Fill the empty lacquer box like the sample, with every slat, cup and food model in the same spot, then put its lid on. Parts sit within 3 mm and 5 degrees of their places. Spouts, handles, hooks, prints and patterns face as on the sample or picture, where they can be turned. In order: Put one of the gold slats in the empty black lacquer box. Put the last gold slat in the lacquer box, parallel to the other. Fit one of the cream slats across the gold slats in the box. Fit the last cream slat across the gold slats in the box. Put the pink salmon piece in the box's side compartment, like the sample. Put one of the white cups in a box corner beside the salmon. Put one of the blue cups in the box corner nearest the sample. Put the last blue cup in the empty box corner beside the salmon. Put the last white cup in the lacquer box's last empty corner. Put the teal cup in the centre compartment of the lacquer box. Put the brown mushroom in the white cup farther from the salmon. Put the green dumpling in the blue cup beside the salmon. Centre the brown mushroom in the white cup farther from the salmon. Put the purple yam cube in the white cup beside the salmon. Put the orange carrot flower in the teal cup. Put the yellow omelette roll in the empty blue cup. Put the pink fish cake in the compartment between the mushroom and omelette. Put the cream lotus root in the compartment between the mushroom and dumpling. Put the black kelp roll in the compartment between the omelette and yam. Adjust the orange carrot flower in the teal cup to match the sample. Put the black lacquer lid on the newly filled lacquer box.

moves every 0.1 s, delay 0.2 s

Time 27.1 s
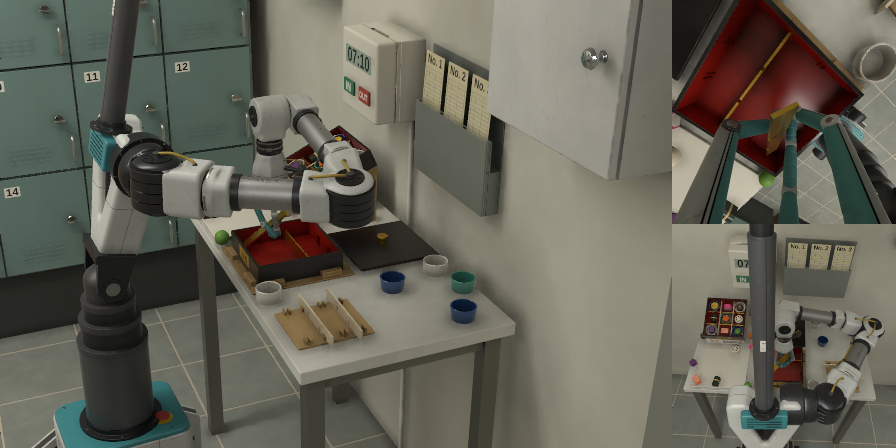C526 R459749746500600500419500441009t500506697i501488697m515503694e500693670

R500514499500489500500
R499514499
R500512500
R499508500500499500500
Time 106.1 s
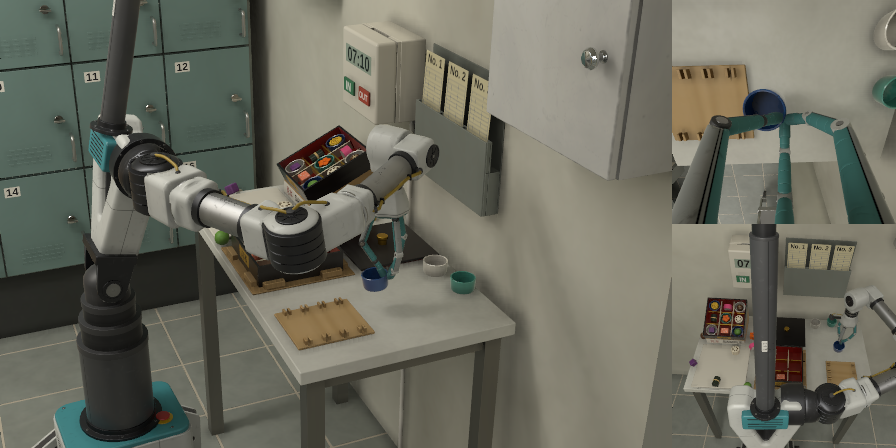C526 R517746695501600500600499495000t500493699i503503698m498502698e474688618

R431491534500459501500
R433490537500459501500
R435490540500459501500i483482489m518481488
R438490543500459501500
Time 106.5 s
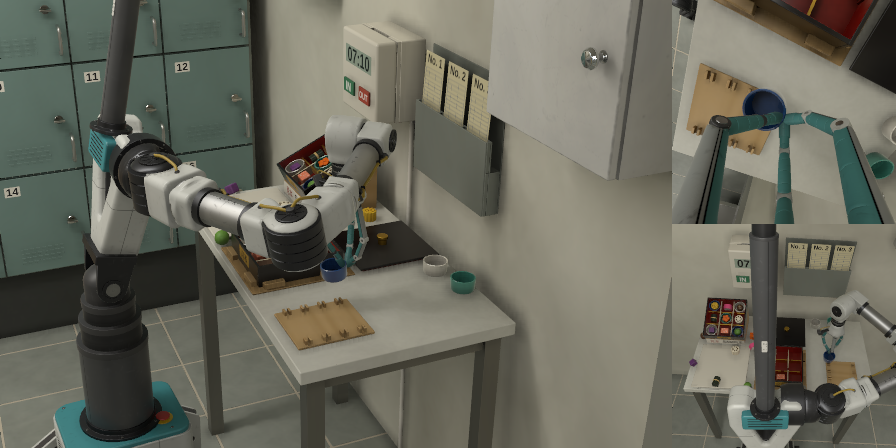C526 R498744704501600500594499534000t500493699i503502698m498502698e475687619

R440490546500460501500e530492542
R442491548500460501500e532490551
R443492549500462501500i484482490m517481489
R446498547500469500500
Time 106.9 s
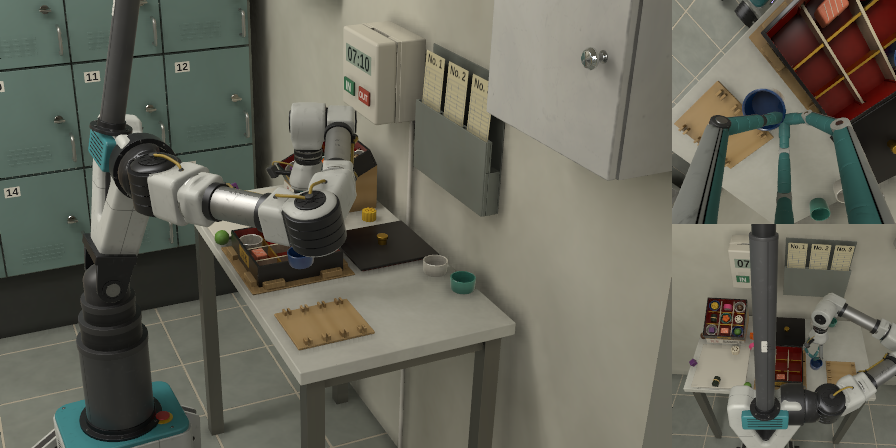C526 R477741720501600500566500575000t500492699i503502698m498502698e486684634

R452504542500478500500
R466511530500487500500
R480515516t500523490i485482490m516481489
R491512506
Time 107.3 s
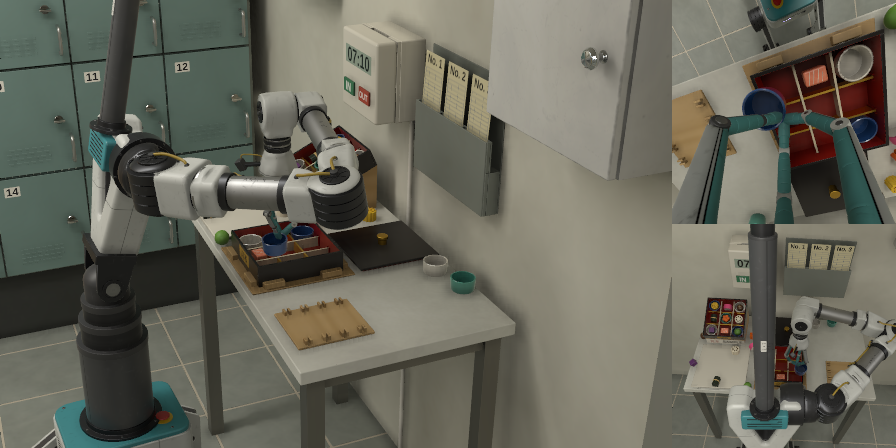C526 R463741733501600500543500590000t500492699i503502698m498502698e494682650

hold
hold
Ri486482490m515481489
hold
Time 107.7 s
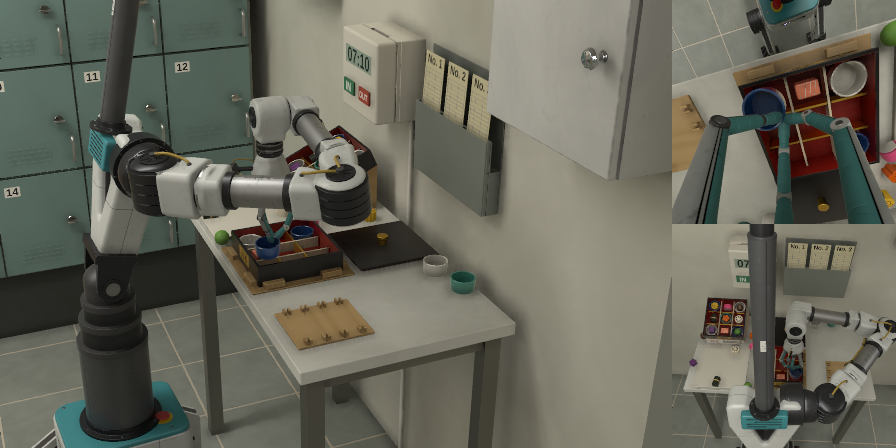C526 R460745736501600500539500592000t500492699i503502698m498502698e496684656

hold
R499503502
R499508503i487482491
R499517503e499507500
R499523502499500500500m514481490
R499527501
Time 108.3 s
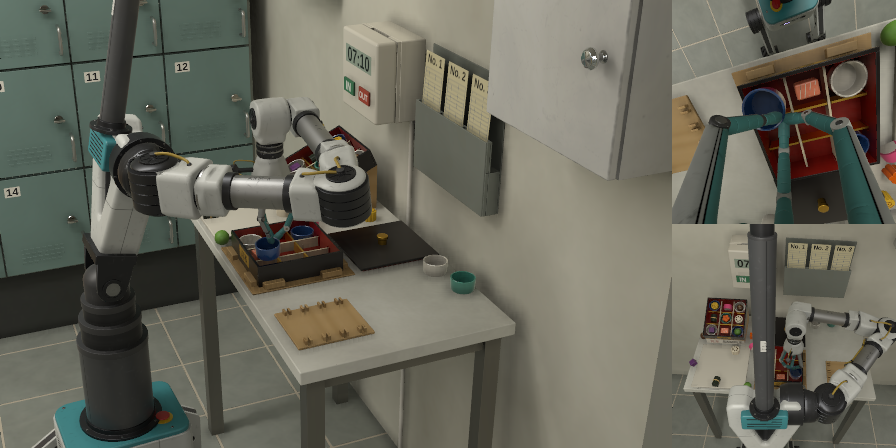C526 R460746736501600500539500592000t500492699i503501698m498501698e497684657

R498526501
R499521501
R499514501t500524490i488482492m513480490
hold
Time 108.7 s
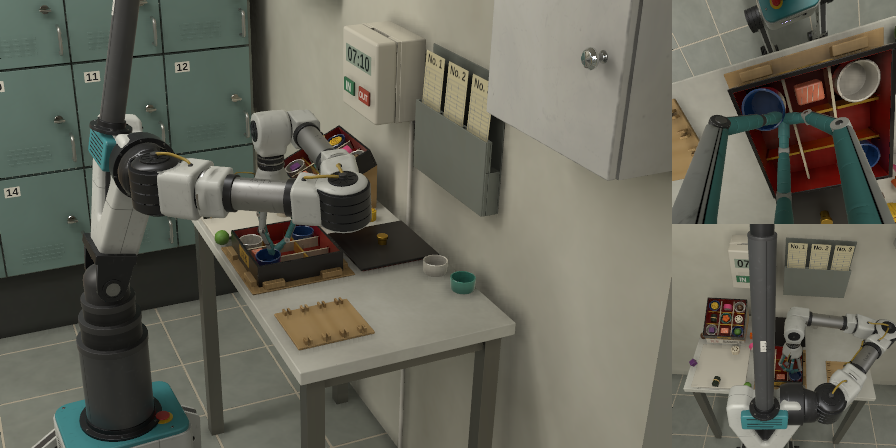C526 R460754736500600499540501592000t500492699i503501698m498501698e497688657

hold
hold
hold
Rt500518492i490488494m511488493
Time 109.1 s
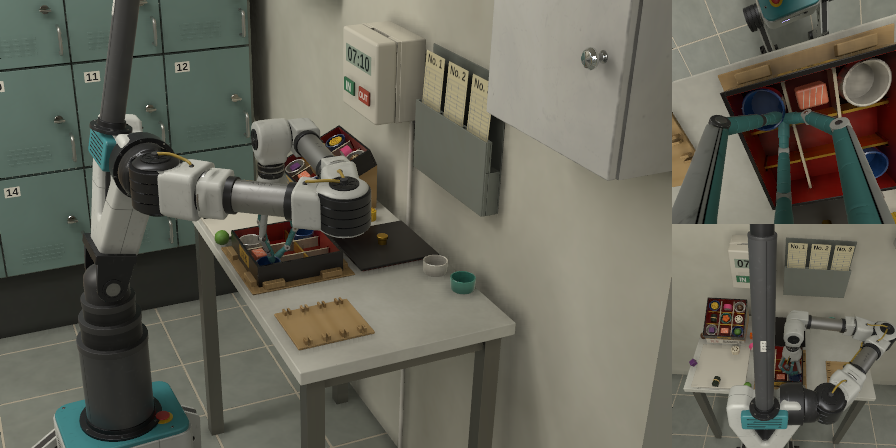C526 R460758736500600499539500592000t500492699i503501698m498501698e497690657

Rt500506498i497495498m503495498
Rt500499500i501500500m499500500
Rt500499500m499500500
Rt500499500i502501500m498501500
Rt500499500i502501500m498501500
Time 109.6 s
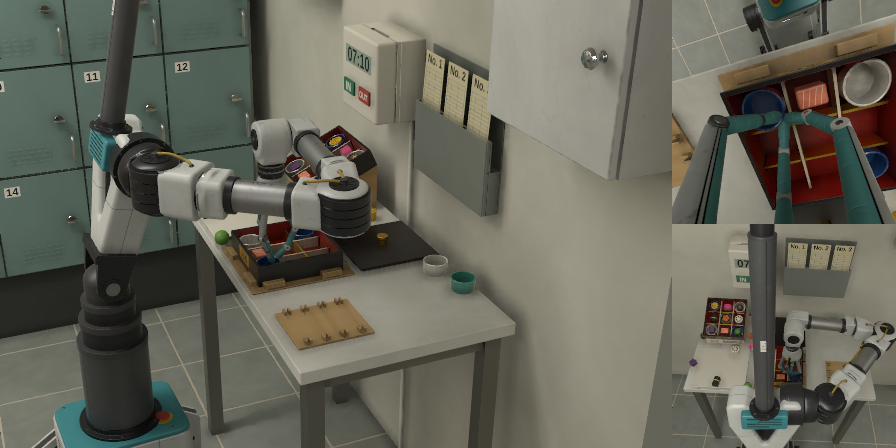C526 R460758736500600499540500592000t500490699i504502698m497502699e497690657

Rt500498500i503501500m497501500
hold
Rt500500499
Rt500501500
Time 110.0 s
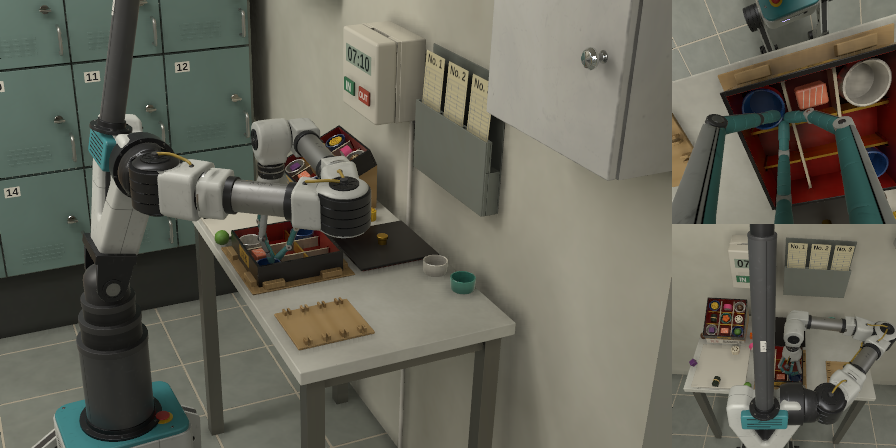C526 R460758736500600499540500592005t500487699i506503698m494503699e497690657

Rt500501500i501501500
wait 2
R498495500
R499490500
R502482501500501500500i502502501m498501500
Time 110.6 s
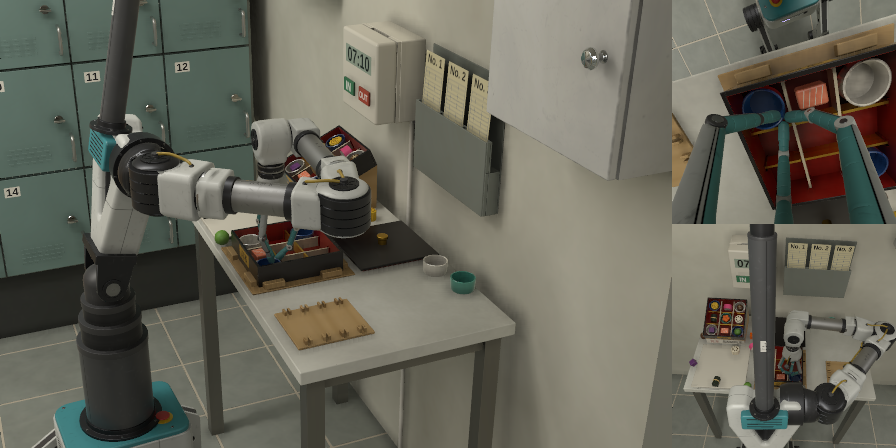C526 R460758736500600499540501592006t500488699i507504698m493504699e497690657

R507477501500504499500i503502501m497502500
R517476501501514499500t500499501m497502501
R525479502501525499500m498502501
R528484502502534499500t500499500e494491483
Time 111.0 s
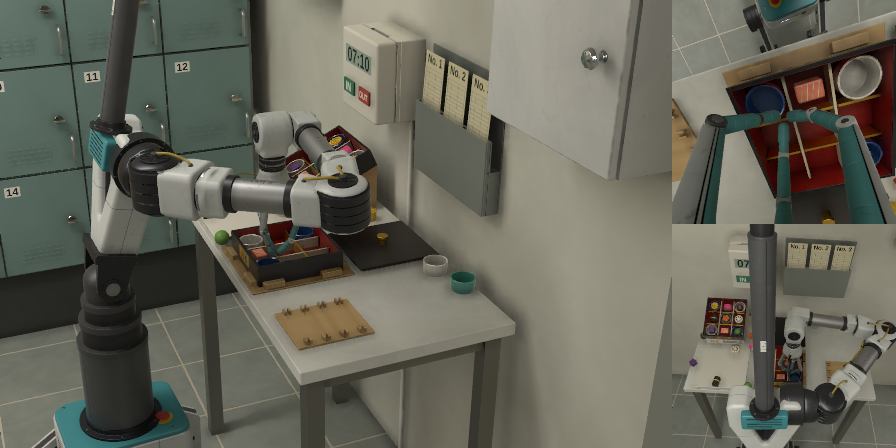C526 R461753736501600499542500591009t500488699i510505699m491505699e497688657

R527489502502539499500i501501500
R525492502502541499500m499500500
R523494502502543499500
R522495502502543500500
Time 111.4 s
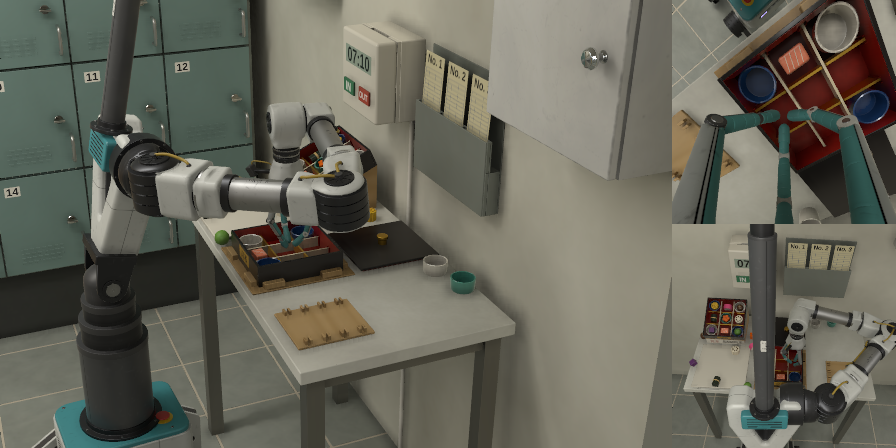C526 R471748737502600501575498566012t500487699i511506699m489506700e495685652

R522496502503543499500
R522497502503543499500e495498488
R523497501503543500500e495498489
R523497501503543500500e495497490
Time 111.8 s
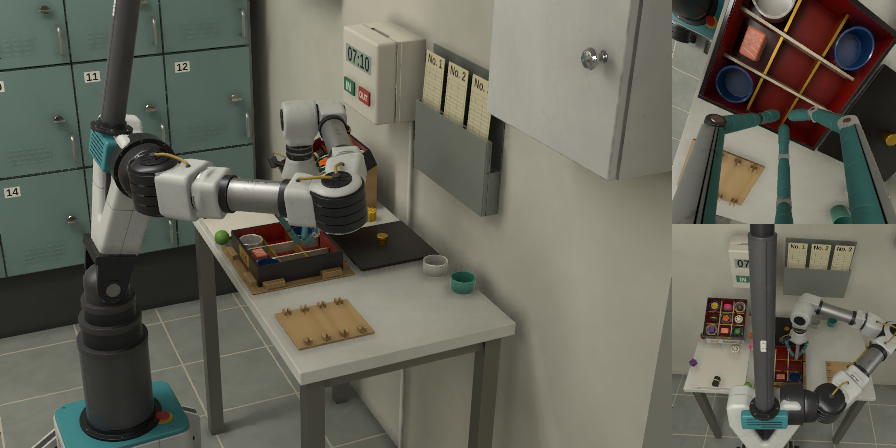C526 R479747738503600503597497524013t500487699i511507699m489506700e494685649

R523498501503543500500
R522498502503543500500
R522498502503543500500
R522498502503543501500
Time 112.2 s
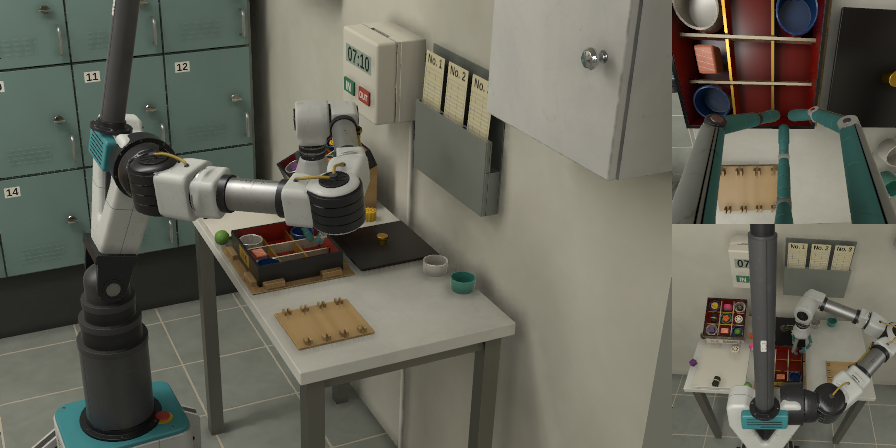C526 R486746738504600504598497483013t500487699i511507699m489506700e493684648

R523498502504543501500
R522498501504543501500
R522498501504543501500e497498493
R522498502504543501500
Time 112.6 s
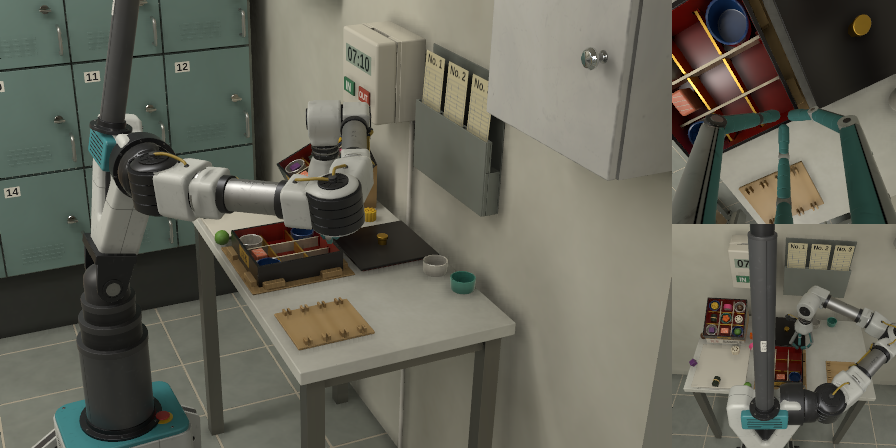C526 R493746738505600506579500439013t500487699i511507699m489506700e493684647

R523497502504543501500
R523497502504543502500
R523498502504542502500
R523498502504542502500
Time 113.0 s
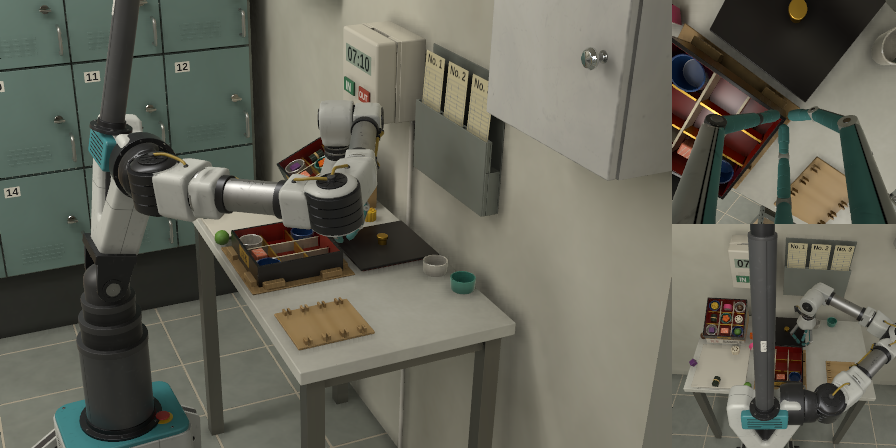C526 R502746739506600508537505407013t500487699i511507699m489506700e492683645

R522498502504542502500
R522497502505543502500
R522498501505543502500
R522498501505543503500e499499498
